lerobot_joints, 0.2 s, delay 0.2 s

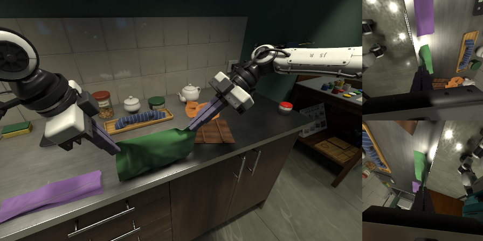R joints -47 118 43 92 -28 62 -89, 497 -240 1093, 14 71 -69, -98 -1 -21, 2. L joints 132 18 -122 94 130 -51 -33, 496 -12 1095, 20 -34 -92, 98 1 21, 2. Torso joints 384. Base. Head -25 33. Camera 151 -38 1373, 76 -35 -55, -42 -91 0
{"right_j1.pos": -47.0, "right_j2.pos": 117.7, "right_j3.pos": 43.3, "right_j4.pos": 91.9, "right_j5.pos": -27.7, "right_j6.pos": 62.1, "right_j7.pos": -89.2, "right_grip.pos": 2, "left_j1.pos": 132.1, "left_j2.pos": 17.5, "left_j3.pos": -122.4, "left_j4.pos": 94.3, "left_j5.pos": 130.3, "left_j6.pos": -50.7, "left_j7.pos": -32.6, "left_grip.pos": 2, "t1.pos": 383.7, "forward.pos": 0.0, "left.pos": 0.0, "turn_left.pos": 0.0, "pan.pos": -25.0, "tilt.pos": 33.1}

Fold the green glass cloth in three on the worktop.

{"right_j1.pos": -52.2, "right_j2.pos": 120.5, "right_j3.pos": 45.0, "right_j4.pos": 87.4, "right_j5.pos": -25.5, "right_j6.pos": 60.9, "right_j7.pos": -94.9, "right_grip.pos": 3, "left_j1.pos": 131.1, "left_j2.pos": 16.4, "left_j3.pos": -124.5, "left_j4.pos": 94.6, "left_j5.pos": 126.9, "left_j6.pos": -46.9, "left_j7.pos": -30.0, "left_grip.pos": 3, "t1.pos": 383.6, "forward.pos": 0.0, "left.pos": 0.0, "turn_left.pos": 0.0, "pan.pos": -25.0, "tilt.pos": 33.1}
